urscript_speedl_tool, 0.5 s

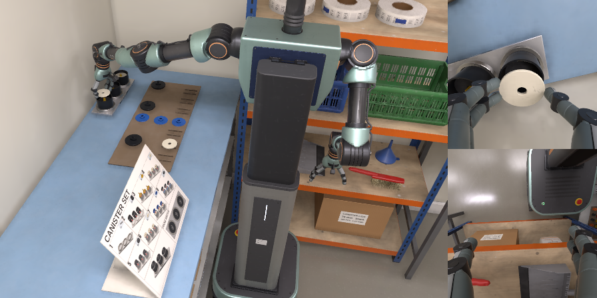R 516 1334 1331, 0 100 1, -99 0 17, 126, tips 0 -75 146, 12 74 147, -12 74 147. L -537 1114 1664, -18 98 10, -49 0 -87, 61, tips 0 40 146, 12 -39 147, -12 -37 147. Base. Camera 2070, 2 66 75, 100 -3 0

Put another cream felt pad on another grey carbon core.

speedl(in_tool([0.000, 0.000, 0.000, 0.00, 0.00, 0.00]), a=5) # right
rq_move(0) # right
set_thumb([0.000, 0.000, 0.000]) # right
set_index([0.000, 0.000, 0.000]) # right
set_middle([0.000, 0.000, 0.000]) # right
speedl(in_tool([0.007, -0.003, 0.021, 0.00, 0.00, 0.00]), a=5) # left
rq_move(132) # left
set_thumb([0.000, 0.007, 0.000]) # left
set_index([0.000, -0.005, 0.000]) # left
set_middle([0.000, -0.006, 0.000]) # left
set_base([0.000, 0.000, 0.000])
